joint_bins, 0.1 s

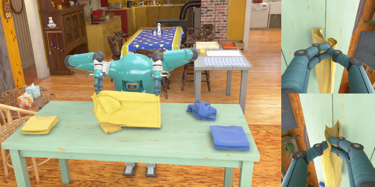R joints 136 68 -74 101 89 -91 -115, 588 -149 1007, 43 -1 -90, -90 1 -43, 0, tips 0 -7 143, 12 8 144, -12 8 145. L joints 150 81 -97 104 -83 79 53, 586 238 1000, 42 1 -91, 91 -1 42, 0, tips 0 5 142, 12 -6 145, -12 -5 144. Torso joints 326. Base. Camera 2310 417 1661, -92 -15 -35, -15 99 -4

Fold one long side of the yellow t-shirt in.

127 131 125 135 131 130 132 0 128 128 128 128 128 128 128 128 128 127 132 127 137 128 127 133 0 128 128 128 128 128 128 128 128 128 128 128 128 128
